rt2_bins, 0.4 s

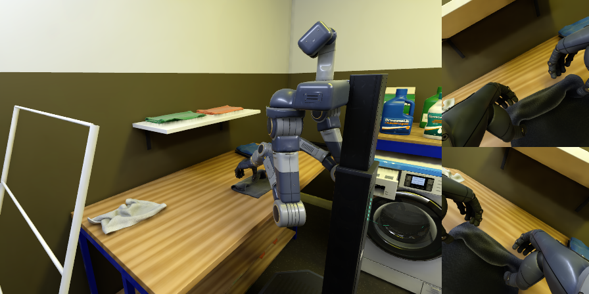R 366 -112 875, 12 23 -96, 98 13 16, 50, tips 15 14 124, 21 79 125, 4 80 125, -12 80 121, -28 82 109. L 356 29 873, 15 -22 -97, -99 0 -15, 50, tips 15 -15 125, 21 -80 125, 4 -80 125, -13 -80 121, -28 -82 109. Base. Camera -273 947 1354, 63 -72 -28, -76 -65 -3

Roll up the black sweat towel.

0 140 129 127 125 145 132 122 128 128 128 128 128 128 128 128 128 128 128 128 128 128 128 140 129 127 130 143 123 121 128 128 128 128 128 128 128 128 128 128 128 128 128 128 128 128 128 128
